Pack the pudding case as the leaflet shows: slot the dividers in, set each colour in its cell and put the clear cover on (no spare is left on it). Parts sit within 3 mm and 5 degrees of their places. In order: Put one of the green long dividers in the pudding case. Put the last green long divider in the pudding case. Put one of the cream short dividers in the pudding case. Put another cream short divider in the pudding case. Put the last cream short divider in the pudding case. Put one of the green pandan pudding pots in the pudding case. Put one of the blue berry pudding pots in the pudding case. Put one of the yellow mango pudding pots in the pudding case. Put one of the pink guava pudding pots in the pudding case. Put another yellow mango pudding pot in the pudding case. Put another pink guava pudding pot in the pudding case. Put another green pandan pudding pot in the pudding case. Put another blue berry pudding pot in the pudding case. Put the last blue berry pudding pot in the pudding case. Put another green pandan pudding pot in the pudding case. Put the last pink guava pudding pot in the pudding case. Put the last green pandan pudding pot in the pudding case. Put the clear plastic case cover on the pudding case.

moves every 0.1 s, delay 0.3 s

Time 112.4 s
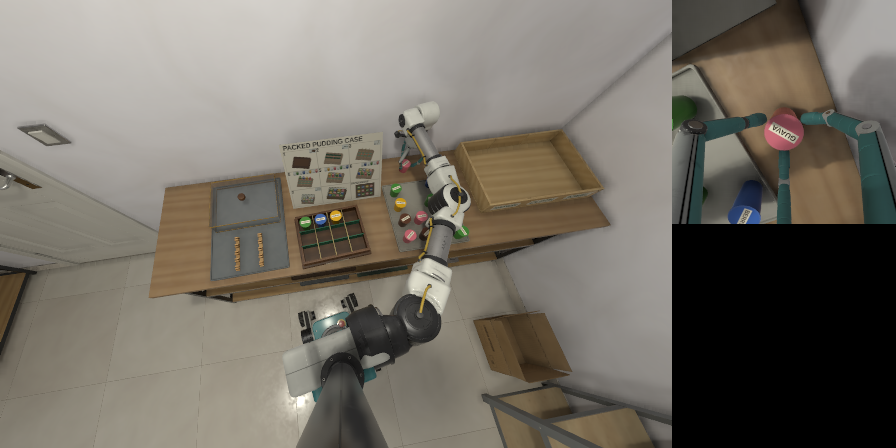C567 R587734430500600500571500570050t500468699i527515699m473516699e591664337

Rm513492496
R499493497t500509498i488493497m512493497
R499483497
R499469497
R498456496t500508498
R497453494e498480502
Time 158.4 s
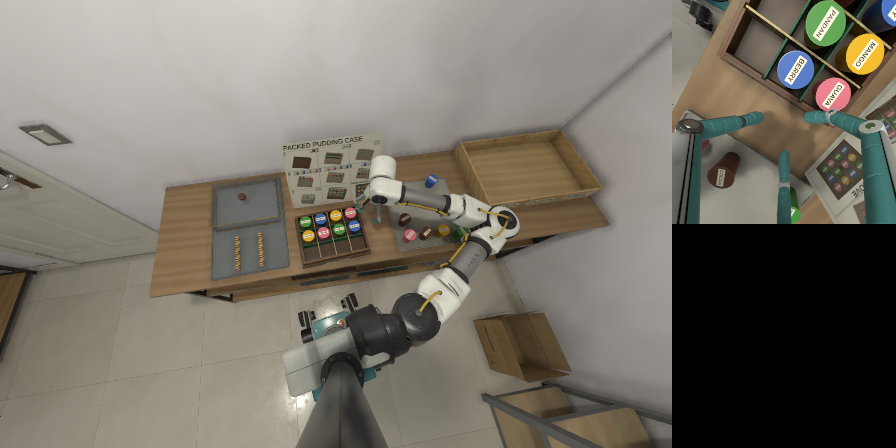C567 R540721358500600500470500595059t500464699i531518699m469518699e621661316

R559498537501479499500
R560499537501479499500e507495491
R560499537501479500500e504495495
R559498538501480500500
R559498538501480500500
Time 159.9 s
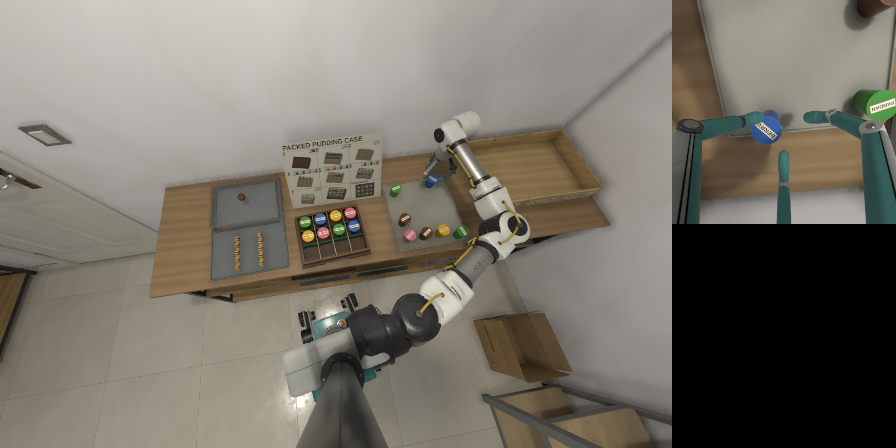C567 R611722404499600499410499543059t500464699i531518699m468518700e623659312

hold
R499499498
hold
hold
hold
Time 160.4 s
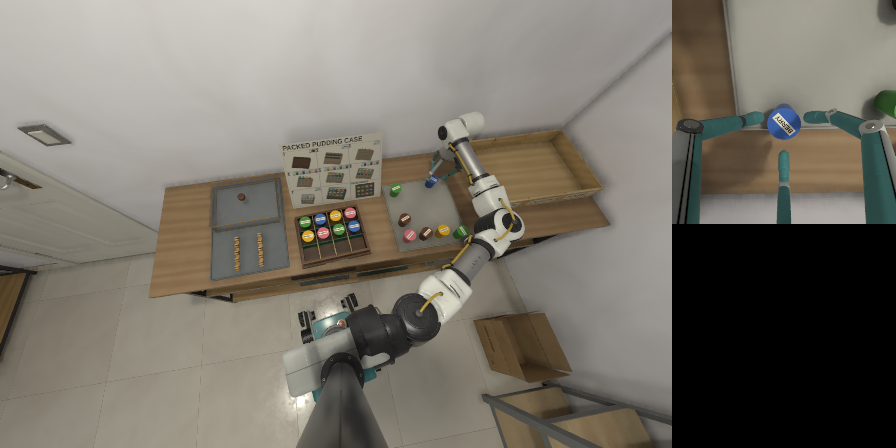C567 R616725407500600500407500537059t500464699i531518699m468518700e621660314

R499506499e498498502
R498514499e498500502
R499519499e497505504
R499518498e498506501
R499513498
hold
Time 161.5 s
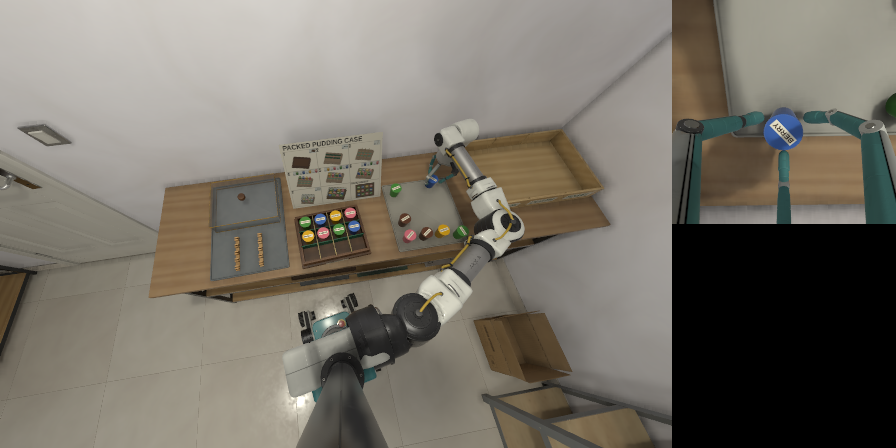C567 R615732407500600500407500537059t500464699i531518699m468518700e621661314

hold
R500498498
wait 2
Rt500504501i496498501m505497500
hold
Rt500505500i496498500m505497500
Rt500503499i497498499m503498499
Rt500508498i491495498m509495498
Rt500502500i498499500m502499500
Rt500505499i494496498m507496498
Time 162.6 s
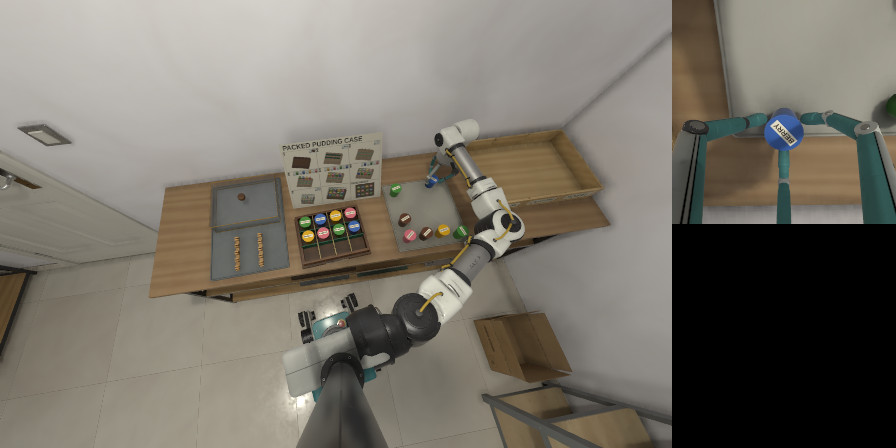C567 R616732407500600500407500537048t500469699i526515699m474515700e621661313

Rt500509498i488493497m512493497
R499493498t500510497m513492496
R499484498500500499500t500509498m512493497
R498471498t500508498i490494497m511494497
R497460497t500507498
R495457496t500506499
R493463494m510494497
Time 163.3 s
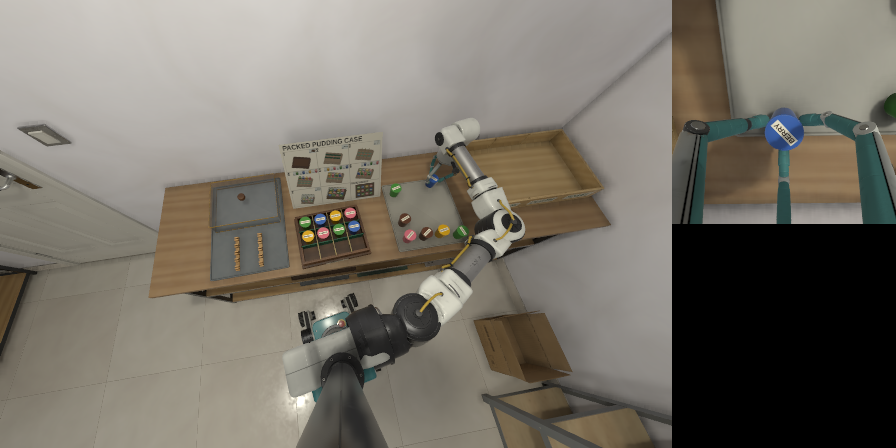C567 R616730407500600500407500537043t500472699i525514699m476514699e621660313

R493475494t500507499m511494497
R495486496
hold
hold
hold
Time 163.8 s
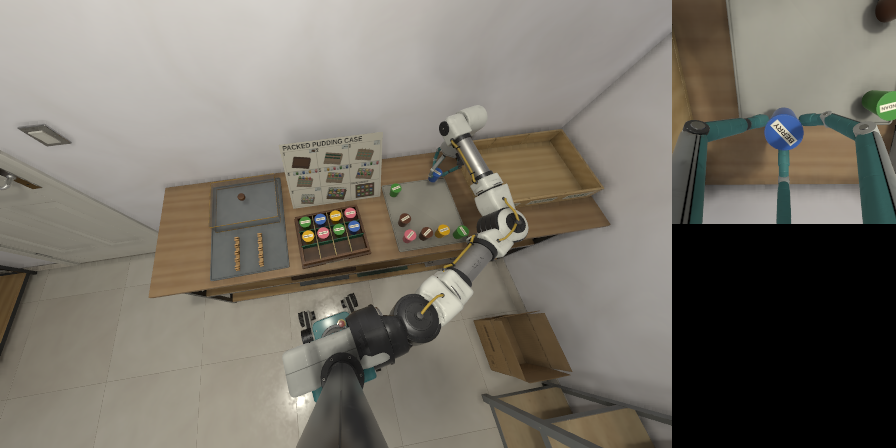C567 R614717405501600500407501537044t500471699i525514699m476514699e622658313

R491493493i490495498m510495498
R481490486500498500500
R467489477500495500500
R455492470500492500500t500506499i491495498m509495498
R446496465500490501500t500505499i492495498m508495498
R441498462500489501500
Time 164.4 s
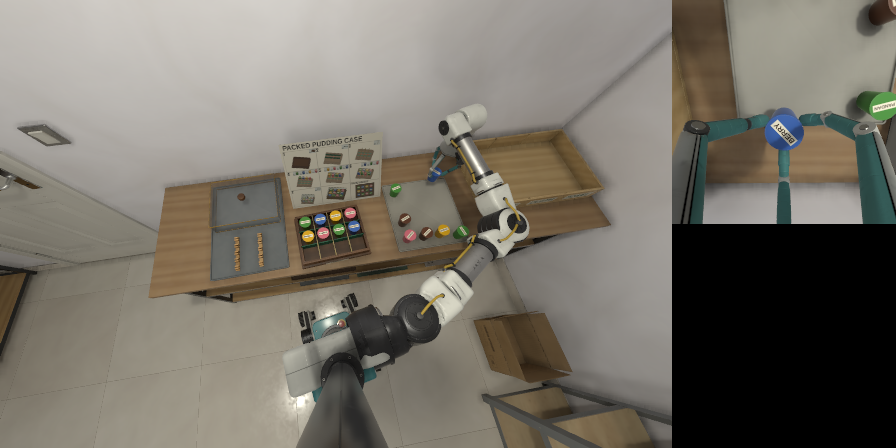C567 R612715404501600500407501537044t500472699i525514699m476514699e622657312

R439498460499488501500t500505499i493496498m507496498
R438498459499488500500e505497493
R438498459499488501500
R438499459500488501500m508496498
R439499459500488501500
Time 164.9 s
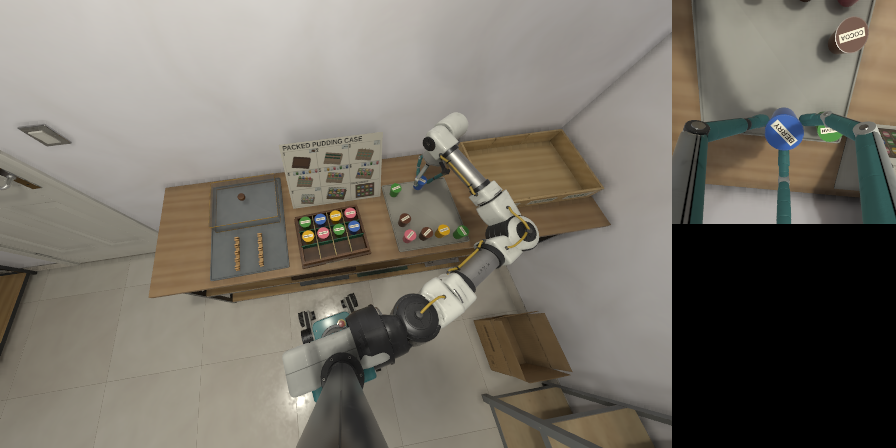C567 R591714391501600501403500524044t500472699i525514699m475514699e627657307

R439499460499488500500
R438499460499488500500
R438498460499488500500
R438498460500488501500
R439498460500488501500e483501520
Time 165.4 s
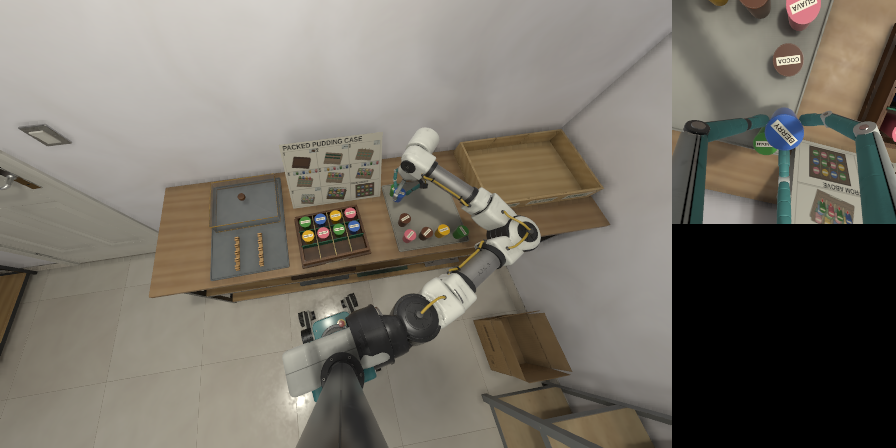C567 R567714376501600501400501508044t500472699i525515699m476514699e627657307

R439499460499488501500e481501522
R439499460499488500500e476501526
R438498460499488500500
R438499459500488500500
R439499459500488501500
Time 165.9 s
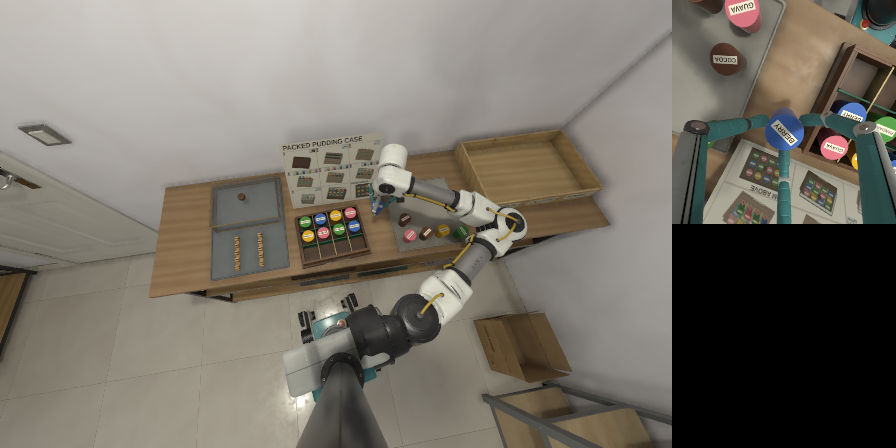C567 R545714362501600501400501492044t500472699i525515699m476514699e620658315

R439499460500488501500
R439498460499488501500e455502532
R439498460499488500500e449501532
R439499460499488500500e445500531
R439498459500488500500
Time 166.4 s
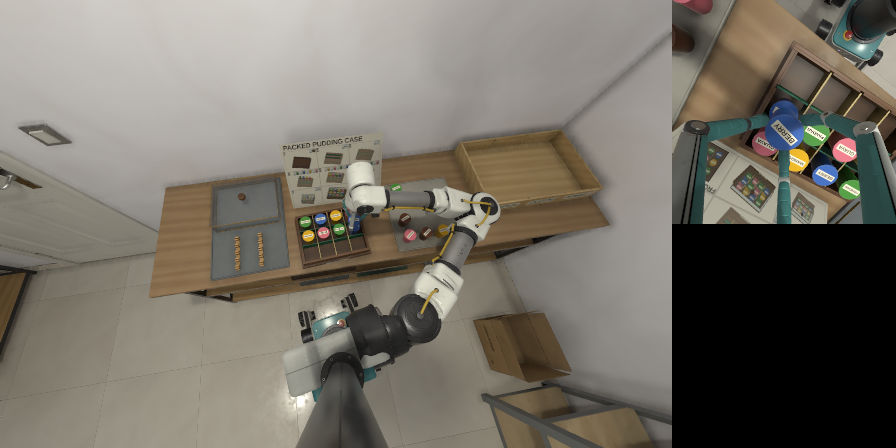C567 R518714345500600501403501474044t500472699i525515699m476514699e606659329

R439499459500488501500e439493525
R440500460500488501500e440487521
R446510464500489501500e443493515
R454522470500491500500e453506511
R470533480500494500500e471518505
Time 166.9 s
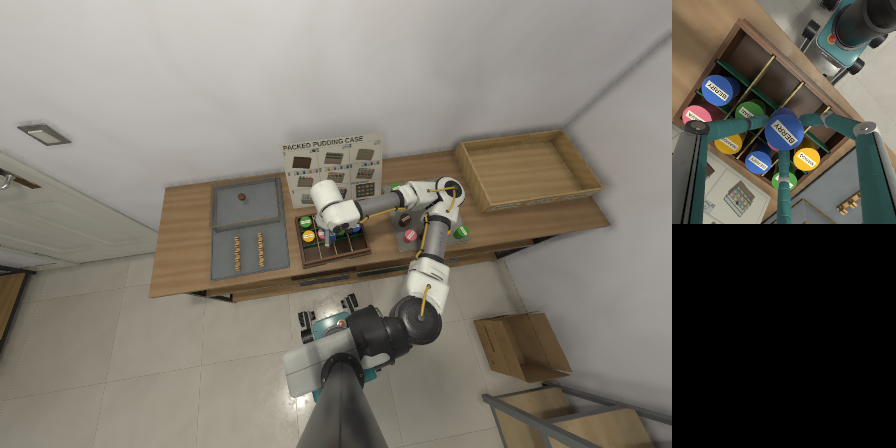C567 R495713328501600500409501459044t500472699i525515699m476514699e582658341

R484536489
R495532495500499501500
R499526497
R500516498
hold
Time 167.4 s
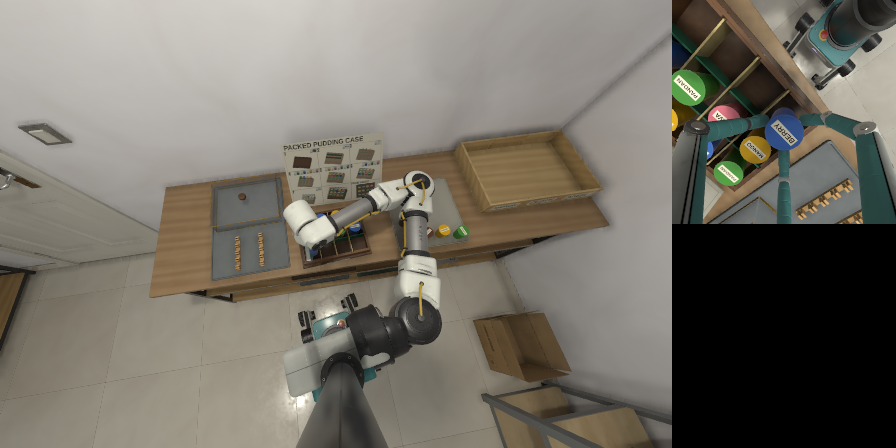C567 R479723319501600500414501448044t500472699i525515699m476514699e565660346

R499502499
hold
hold
Rt500504499i494497498m506497498
R499499499t500501500i498499500m502499500
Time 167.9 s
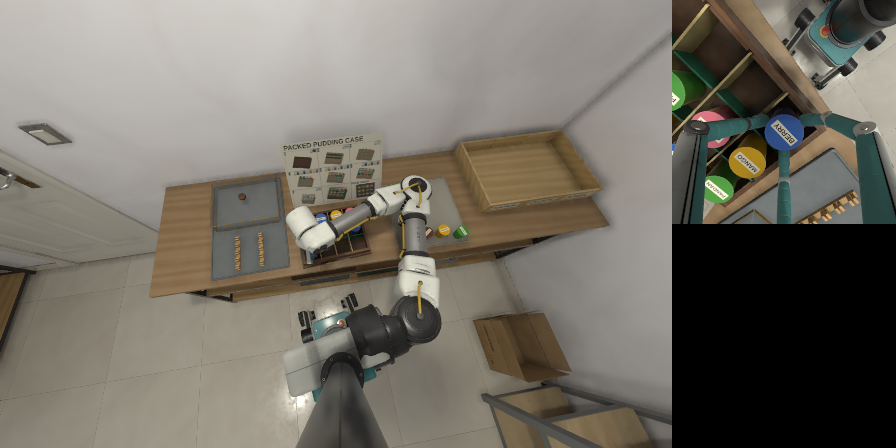C567 R478730318500600500414500448044t500472699i525515699m476514699e565665346

R499498499t500499500i501500500m499500500
R499496499t500499500i501501500m499501500
R500487499t500498500i501501500m498501500
R502477501t500498500i502501500m498501500
R515473509t500495500i504502500m495503500
R531476519i504502500
R547484528t500497500
R557491533500499500500
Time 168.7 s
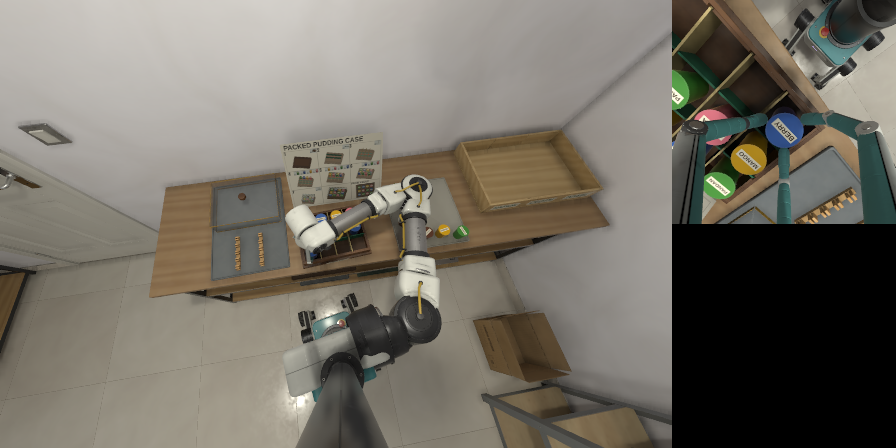C567 R478727318500600500414500448050t500469699i527516699m473516699e565663346

R562495534t500499500
R564498533
R564498532
R565499531
R565499530e561494458
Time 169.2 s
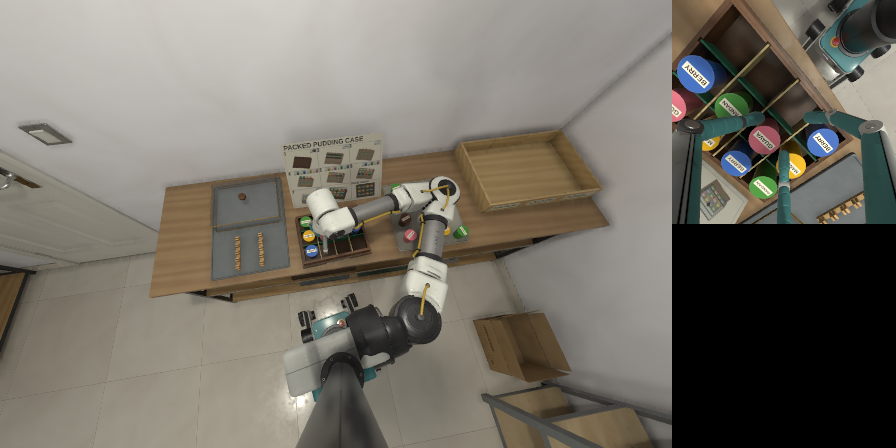C567 R496721329499600500415500448059t500464699i531518699m469518699e586660341

R566499529500499499500
R566498528
R567499527
R567499526
R568498526
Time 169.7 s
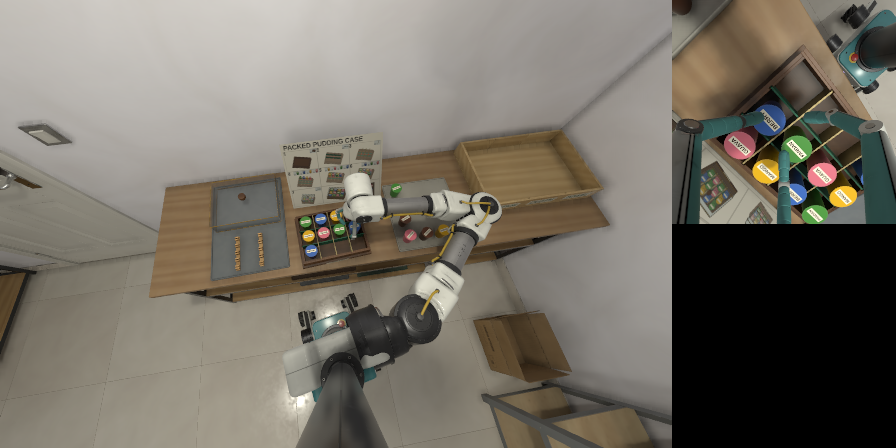C567 R521721342499600500415499447059t500464699i531518699m469518699e611658325

R568498525501499499500
R568498525
R568499525
R568498526
R568499526
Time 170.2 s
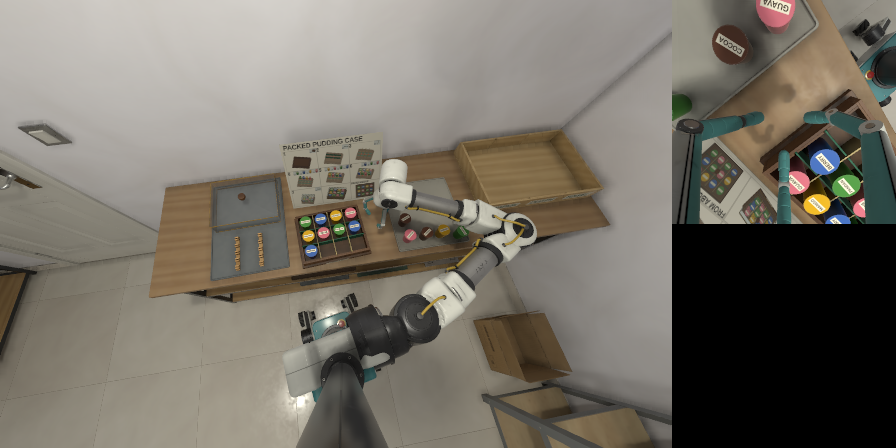C567 R548720354500600499416499446059t500464699i531518699m469518699e627657308

R568498525
R568498525
R568498525501499499500
R568498525
R568499525
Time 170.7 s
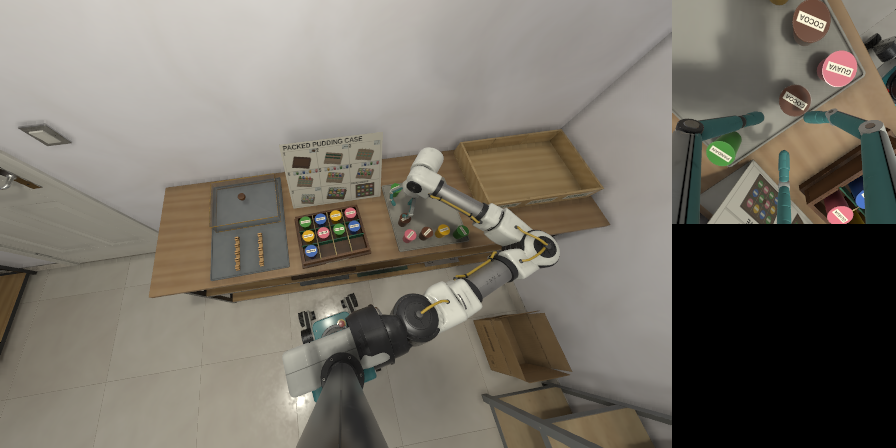C567 R576721365500600500416499446059t500464699i531518699m469518699e635655295

R567498525
R567499525
R564498524
R560498522500499500500
R549498518
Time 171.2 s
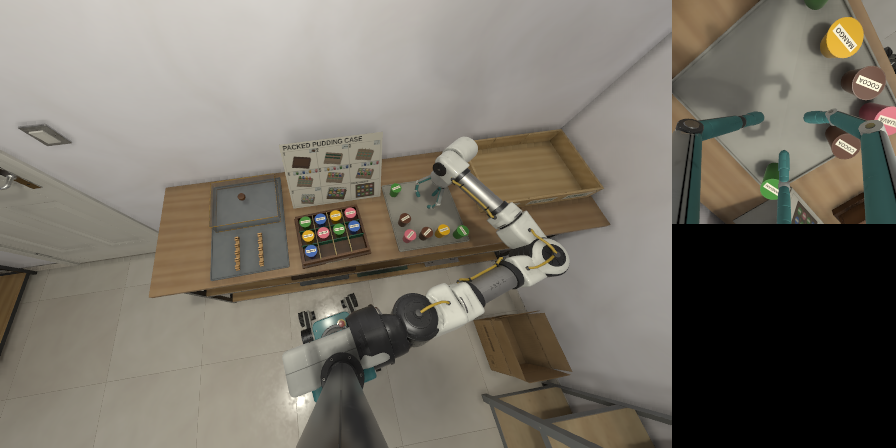C567 R603720376500600500416500445059t500464699i531518699m469518699e637654290

R536498513
R521498507501500499500
R510498502
hold
hold
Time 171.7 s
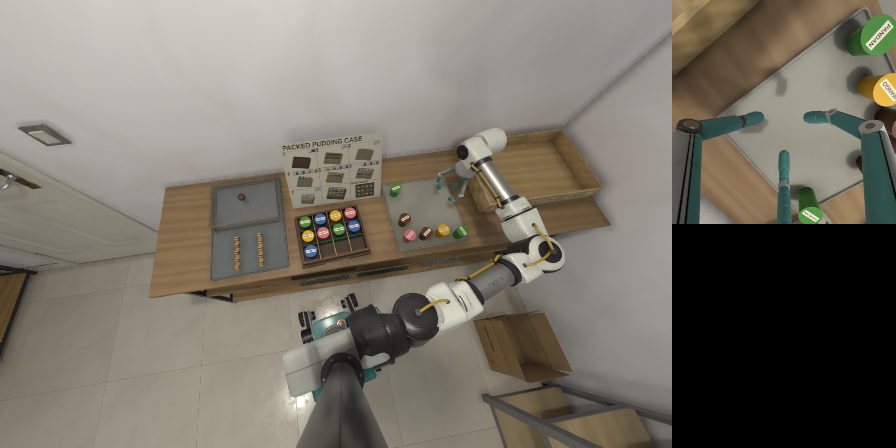C567 R625720384499600499417499444059t500464699i531518699m469518699e635655292

hold
hold
B500504500
B499513500
B497527500
